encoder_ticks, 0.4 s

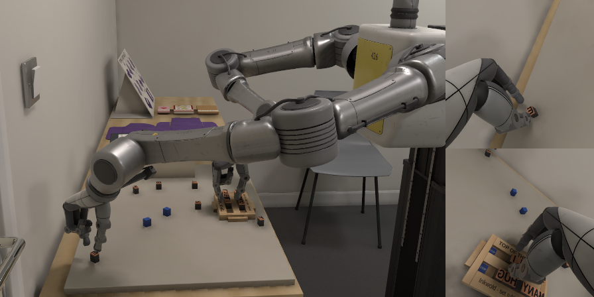R joints 75 30 -100 130 30 -94 123, 482 22 61, 0 0 -100, 100 0 0, 14, tips 15 28 134, 17 70 136, 7 47 75, -11 44 66. L joints 68 49 -73 70 94 -41 -15, 800 259 62, 0 0 -100, -72 69 0, 10, tips 16 -32 134, 17 -69 136, 7 -47 80, -10 -43 71. Torso joints 717. Base. Camera 646 1223 577, -11 -95 -31, -99 11 3
2904,2388,907,3525,2394,977,3451,14,15,28,134,17,70,136,7,47,75,-11,44,66,2817,2608,1212,2841,3121,1579,1876,10,16,-32,134,17,-69,136,7,-47,80,-10,-43,71,717,0,0,2048

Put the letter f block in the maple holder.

2949,2432,862,3550,2320,1185,3246,10,16,31,134,17,69,135,7,47,77,-11,44,70,2817,2607,1212,2840,3121,1579,1876,9,15,-32,134,16,-69,136,7,-47,80,-10,-43,71,717,0,0,2048
